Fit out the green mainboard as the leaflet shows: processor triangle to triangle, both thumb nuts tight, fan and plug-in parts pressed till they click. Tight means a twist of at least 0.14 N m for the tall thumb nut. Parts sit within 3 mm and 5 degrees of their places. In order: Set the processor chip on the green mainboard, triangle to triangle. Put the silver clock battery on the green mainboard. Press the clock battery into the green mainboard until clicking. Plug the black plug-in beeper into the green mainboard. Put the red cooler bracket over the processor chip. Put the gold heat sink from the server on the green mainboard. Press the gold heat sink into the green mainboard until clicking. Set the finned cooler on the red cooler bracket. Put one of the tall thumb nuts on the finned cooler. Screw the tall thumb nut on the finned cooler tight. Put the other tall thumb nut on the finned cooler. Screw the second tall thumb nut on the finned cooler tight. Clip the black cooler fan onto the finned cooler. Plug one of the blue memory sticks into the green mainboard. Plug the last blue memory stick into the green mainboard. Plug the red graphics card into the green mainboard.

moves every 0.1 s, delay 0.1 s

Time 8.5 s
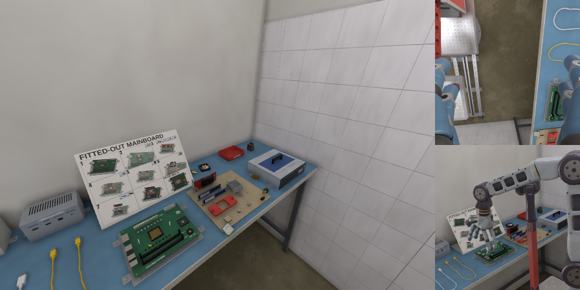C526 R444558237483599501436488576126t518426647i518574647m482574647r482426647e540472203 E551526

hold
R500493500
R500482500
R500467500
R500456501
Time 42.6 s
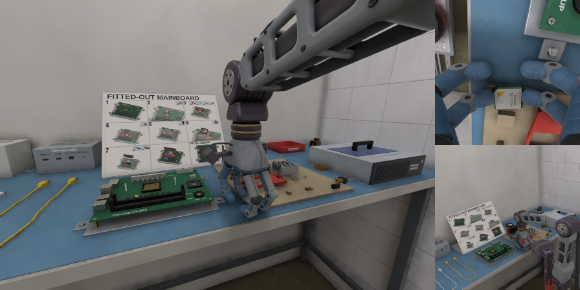C512 R513552335500600500451500587029t518476630i518521630m482523631r482477631e544480245 E481512

Rt500503500m500500499r500500499
Rt500504500
Rt500500499i500498499m500497499r500503499
Rt500501499i500495498m500494498r500506498
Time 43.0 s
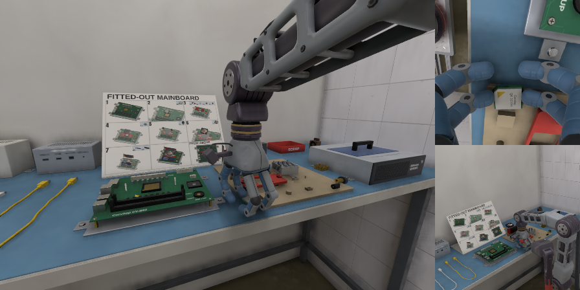C512 R513552335500600500451500587023t518479630i518519630m482524630r482477630e544480245 E481512

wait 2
Rr500507498
R500501500
hold
R500502500m500493498
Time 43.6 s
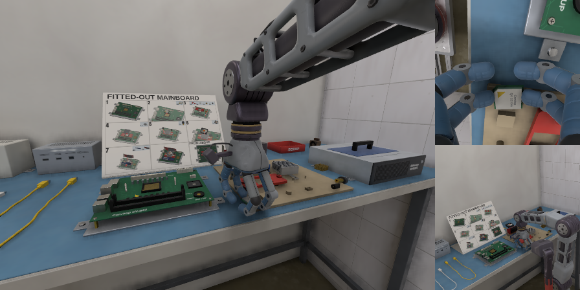C512 R513552335500600500451500587019t518480629i518515629m482523630r482477630e544480245 E481512

hold
R500501500
Rr500506498
hold
Rm500494498
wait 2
Rt500502500i500498500m500493498r500508498
R498501501
R496501501500501500500
R494501501m500493498
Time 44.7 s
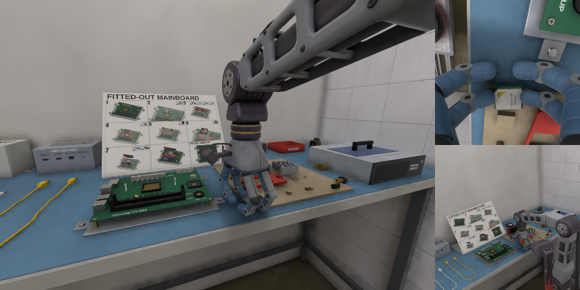C512 R512552335500600500451500587015t518482629i518513629m482522630r482477631e544480246 E481512

R501500500500500500500t500499501i500506502m500497500r500504500
Rm500496501r500505500
hold
Rm500495500r500506499
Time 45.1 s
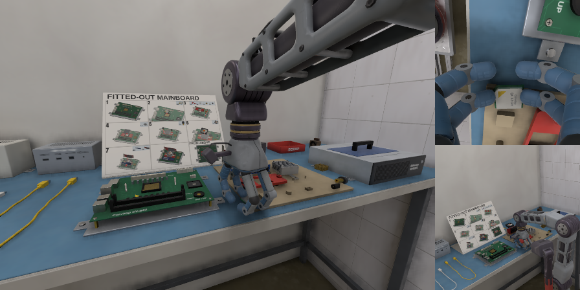C512 R513552334500600500451500587021t518481630i518518630m482522631r482478632e545480244 E481512

R500502500
Ri500501500m500495499r500507498
R500500500m500494499r500508497
hold
Rm500493498r500509496
hold
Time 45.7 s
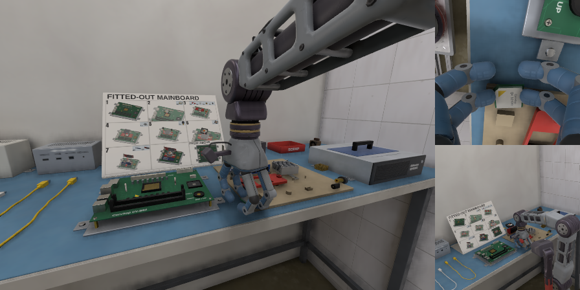C512 R513552335500600500451500587023t518481630i518519630m482522632r482478632e544480245 E481512

R500500500m500492498r500510496
Rr500510495
Rm500491497r500511495
hold
Rt500499500i500501500m500492496r500510494
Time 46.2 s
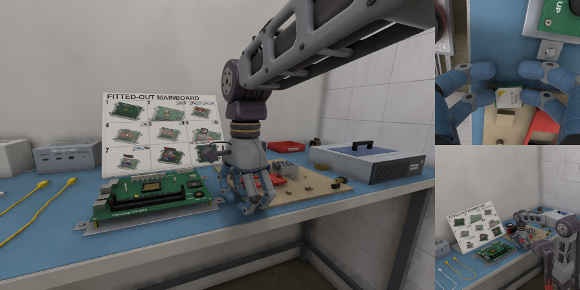C512 R513551335500600500451500587023t518481630i518519630m482522632r482478632e544480245 E481512

R500501500t500495500i500505500m500496497r500506495
R500503500500501500500t500494500i500506500m500498496r500504494
hold
R500501500500500500500m500498497r500503496
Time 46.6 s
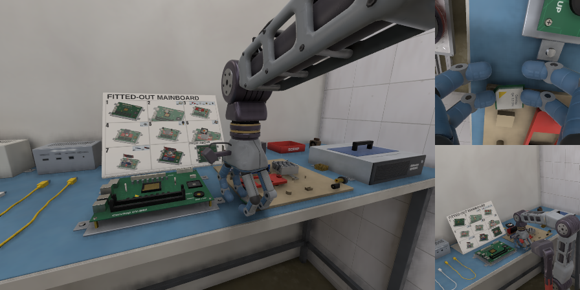C512 R513552335500600500452500588033t518475630i518524631m482523629r482478629e544480245 E481512

Rm500498499r500502498
Rm500499499r500502499
R500498500m500499500r500501500
R500495500r500500501
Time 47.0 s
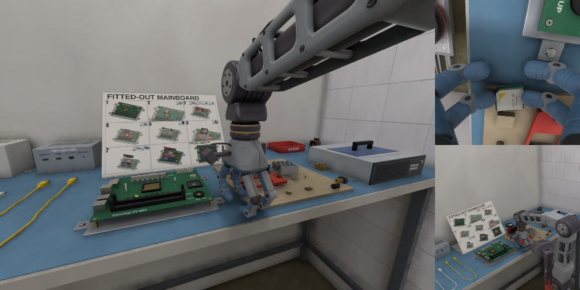C512 R513552335500600500452500588035t518474630i518525631m482523629r482478628e544480245 E481512

R500490500m500500501
R500485500r500499502
R500481500m500502501r500497502
R500479500m500502501
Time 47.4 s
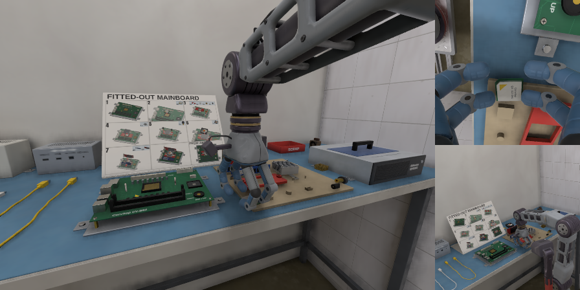C512 R513546335500600500452500587035t518474630i518525631m482523630r482477630e544480245 E481512

R500484500
hold
Rr500499500
hold
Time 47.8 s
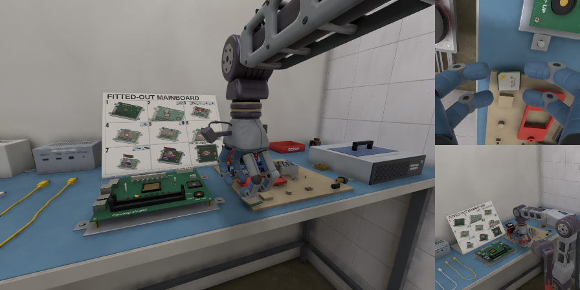C512 R513542335500600500452500587035t518474630i518525631m482525631r482475630e544480245 E481512

hold
R503508502t500499500i500502500m500502500r500498500
R504517504
R504521503
R502519501
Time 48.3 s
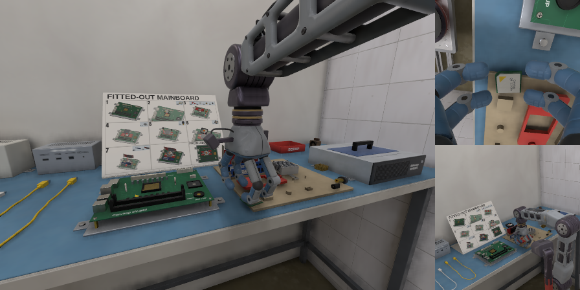C512 R514548336500600500452500588037t518474630i518527631m482527631r482473630e544480246 E481512

R501515500
R500511501
hold
R500502500
